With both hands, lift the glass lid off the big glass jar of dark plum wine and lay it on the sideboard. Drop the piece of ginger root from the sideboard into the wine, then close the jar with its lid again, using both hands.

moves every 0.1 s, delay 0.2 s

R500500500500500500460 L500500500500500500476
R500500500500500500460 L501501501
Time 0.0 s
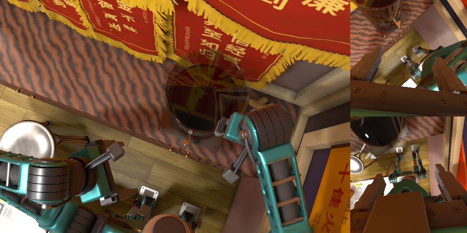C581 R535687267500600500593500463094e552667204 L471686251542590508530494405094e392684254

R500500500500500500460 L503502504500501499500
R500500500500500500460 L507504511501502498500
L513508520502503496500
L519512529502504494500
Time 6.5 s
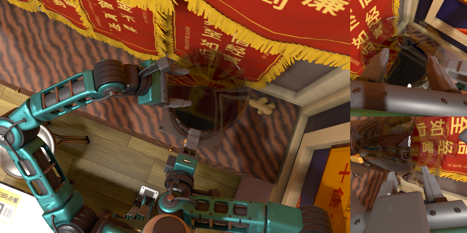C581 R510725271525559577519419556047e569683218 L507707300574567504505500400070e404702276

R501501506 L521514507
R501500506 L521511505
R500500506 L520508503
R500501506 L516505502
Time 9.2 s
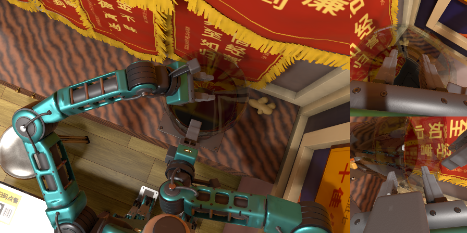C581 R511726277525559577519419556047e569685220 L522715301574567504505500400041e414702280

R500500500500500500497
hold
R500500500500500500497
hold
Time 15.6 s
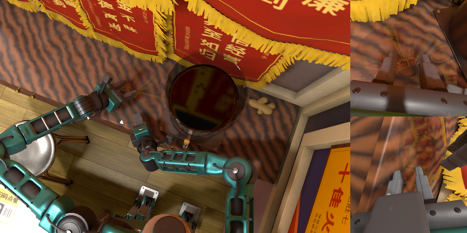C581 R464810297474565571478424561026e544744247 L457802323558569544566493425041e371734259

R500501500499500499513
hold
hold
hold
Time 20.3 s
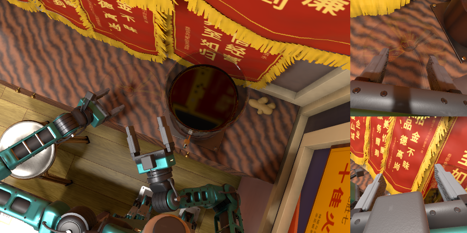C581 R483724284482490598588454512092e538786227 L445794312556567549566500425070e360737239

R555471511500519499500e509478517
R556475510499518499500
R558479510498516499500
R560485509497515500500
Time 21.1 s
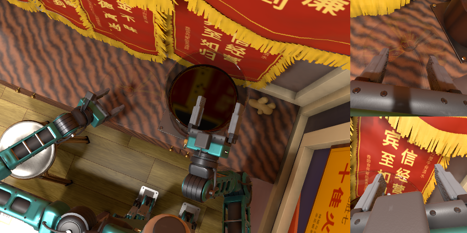C581 R533704293532496595582451470092e549772236 L445794312556567549566500425070e360737239

R558520506488506504500e525501492
R554529505486504505500
R549536504485502506500
R542543504485500507500
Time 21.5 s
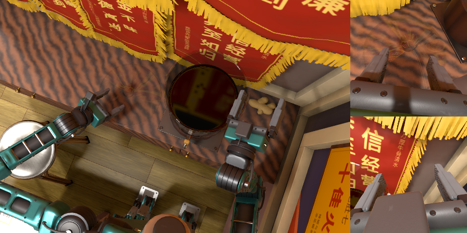C581 R560711296542513590581450469092e560773233 L445794312556567549566500425070e360737239

R537549504484498508500
R531553503483496509500
R525555502483495509500
R519558502483493509500
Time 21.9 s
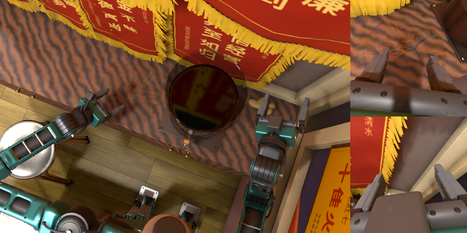C581 R578730297537539584587454483092e565779226 L445794312556567549566500425070e360737239

R515560502484492510500
R510561502485492510500
R506561501485492510500
R503561501485491510500e497510490
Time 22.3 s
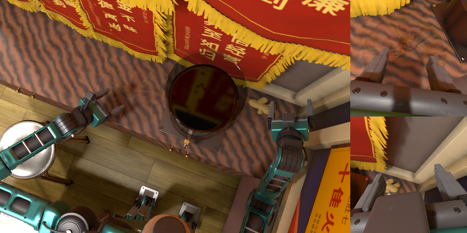C581 R586757298521563575594466503092e567785219 L445794312556567549566500425070e360737239

R500560501486490510500
R496559501487490510500
R496556501488491510500
R495546501490492508500
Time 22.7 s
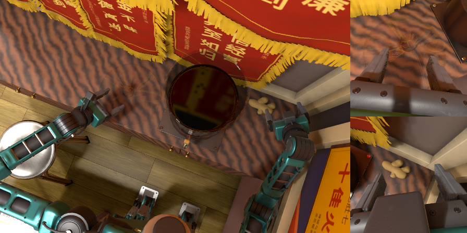C581 R587784299499580560596484523092e566789214 L445794312556567549566500425070e360737239

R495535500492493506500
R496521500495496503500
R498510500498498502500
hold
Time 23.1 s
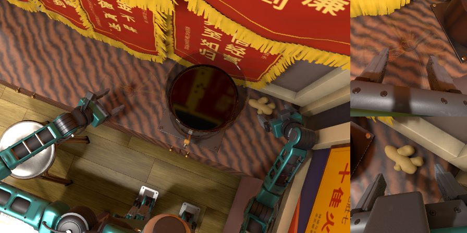C581 R585803299483587547594499535092e567790214 L445794312556567549566500425070e360737239

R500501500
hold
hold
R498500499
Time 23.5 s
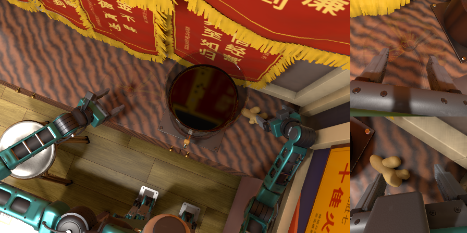C581 R584804299482587546593500536092e567790214 L445794312556567549566500425070e360737239

R494500497502500500500
R487501492505499502500
R482502488507499503500
R482505486508498503500
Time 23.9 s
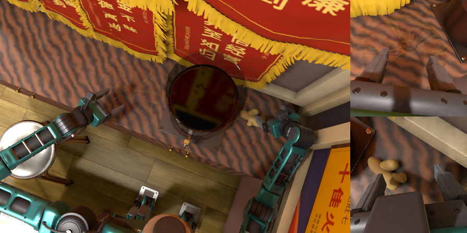C581 R582804298482586548593500536092e565792211 L445794312556567549566500425070e360737239

R484508487508497503500e485517481
R488514496e487511489
R492519507501499501500e492504498
R495517510
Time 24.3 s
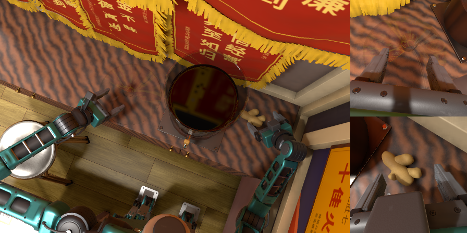C581 R575807292476579557592500539092e558800204 L445794312556567549566500425070e360737239

R497512508
R498507505
R499504503
hold
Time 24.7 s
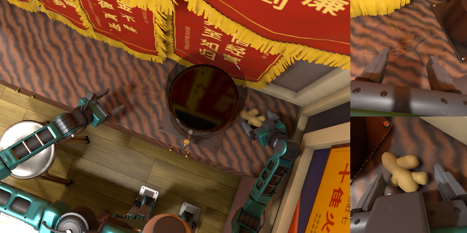C581 R573814296475579556592500540092e557800204 L445794312556567549566500425070e360737239

R499500501
hold
hold
R500500500500500500496
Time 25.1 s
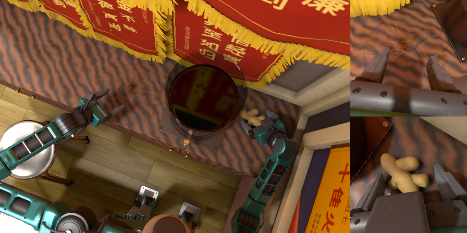C581 R573814297476579556592500540092e557800204 L445794312556567549566500425070e360737239

hold
hold
R500500500500500500496
hold
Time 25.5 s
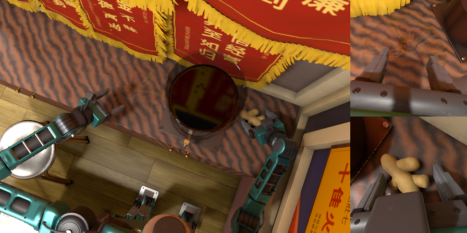C581 R573814297476579556592500540088e557800204 L445794312556567549566500425070e360737239

R500500500500500500496
hold
R500500500500500500496
hold
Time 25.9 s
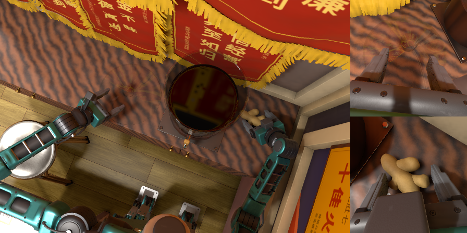C581 R573814297476579556592500540080e557800204 L445794312556567549566500425070e360737239

R500500500500500500496
hold
R500500500500500500496
hold
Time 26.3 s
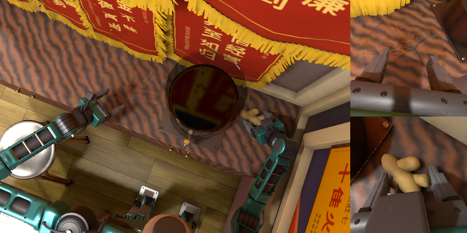C581 R573814297476579556592500540073e557800204 L445794312556567549566500425070e360737239

R500500500500500500496
hold
R500496500
R500492500
R500486500
R500484500
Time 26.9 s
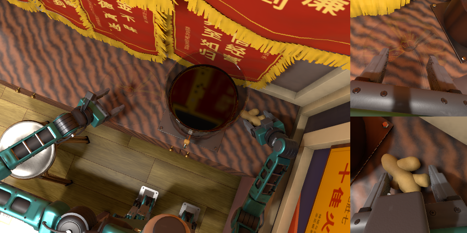C581 R573813297476579556592500539072e557799205 L445794312556567549566500425070e360737239

R500489500
hold
R500499500
hold
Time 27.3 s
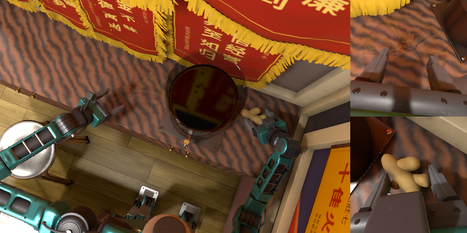C581 R573808297476579556592500539072e558798206 L445794312556567549566500425070e360737239

R500499500501500500500
R500496501502500501500
R498491502503501502500
R496478505507503504500
R496466508511505505500
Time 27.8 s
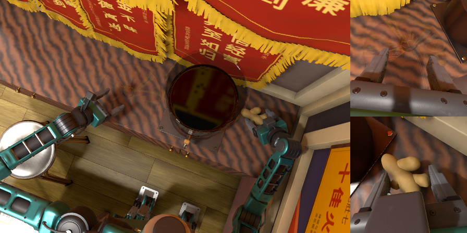C581 R572806297475577559592500539072e558798206 L445794312556567549566500425070e360737239

R498454509512506505500e492497509
R499447509512506505500e494494514
R501445507511505503500e499490516
R502445506510503502500e502487518
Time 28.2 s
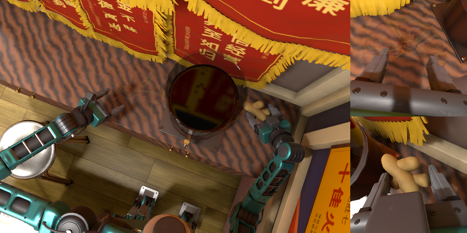C581 R571787301475564573595501531072e555797210 L445794312556567549566500425070e360737239

R503445506509503501500
R504445505507503500500
R503445504506502499500
R502445503506501499500
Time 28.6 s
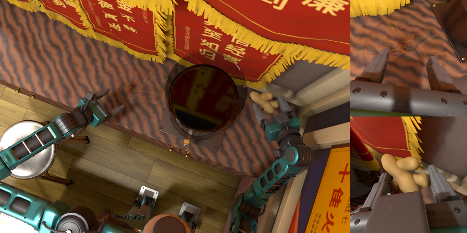C581 R572763303478553582596499526072e558790219 L445794312556567549566500425070e360737239

R499445503507500500500e506473523
R496446503506499500500e504471523
R490447503506499499500e503470521
R484448503506499499500e500471519
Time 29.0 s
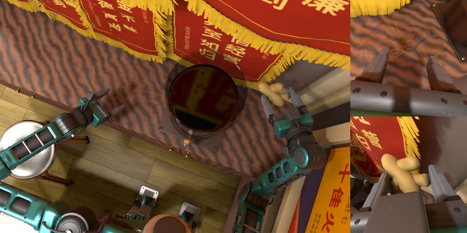C581 R572738305479545587596496526072e561778229 L445795312556567549566500425070e360737239

R475453503507497500500
R465460502507495500500
R456472501506495500500
R449486500504494500500
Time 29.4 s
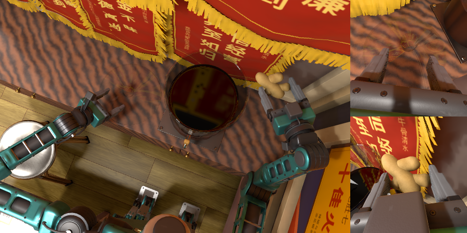C581 R561718306475537590595492529072e559766236 L445794312556567549566500425070e360737239

R447500499502493499500e486506501
R448511498499492498500e491511497
R452519496497492497500e498511495
R456524495496492496500e498511495
